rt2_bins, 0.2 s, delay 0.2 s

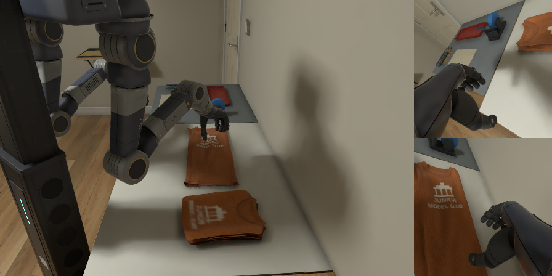R 430 -191 154, 7 0 -100, 100 -1 7, 64, tips 15 7 125, 21 87 126, 4 87 125, -13 87 122, -27 89 109. L 436 230 154, 7 0 -100, -100 1 -7, 64, tips 14 -7 124, 21 -86 125, 4 -87 125, -13 -87 121, -28 -89 109. Base. Camera -364 -787 661, 70 54 -47, 62 -79 0

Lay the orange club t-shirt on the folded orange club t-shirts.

0 145 126 127 131 130 151 99 128 128 128 128 128 128 128 127 128 128 128 128 128 128 128 129 99 127 125 128 139 90 128 128 128 128 128 128 128 128 128 128 128 128 128 128 128 128 128 128
